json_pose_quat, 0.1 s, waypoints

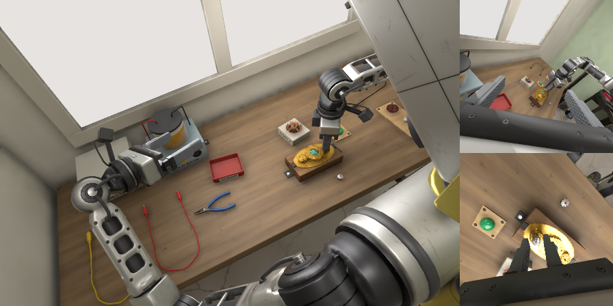R 395 -117 74, 0 0 -100, -73 68 0, 25. L 457 262 288, 30 -93 -21, -87 -36 34, 110. Base. Camera 4 308 737, 61 -20 -77, -49 -86 -16
{"right": {"position": [0.395, -0.117, 0.074], "rotation": [0.001, -0.400, 0.917, 0.000], "gripper": 0.025}, "left": {"position": [0.457, 0.262, 0.288], "rotation": [0.453, 0.701, -0.339, 0.433], "gripper": 0.110}, "base": [0.000, 0.000, 0.000]}

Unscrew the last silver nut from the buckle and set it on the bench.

{"right": {"position": [0.396, -0.117, 0.074], "rotation": [0.001, -0.205, 0.979, 0.000]}, "base": [-0.001, 0.000, 0.000]}
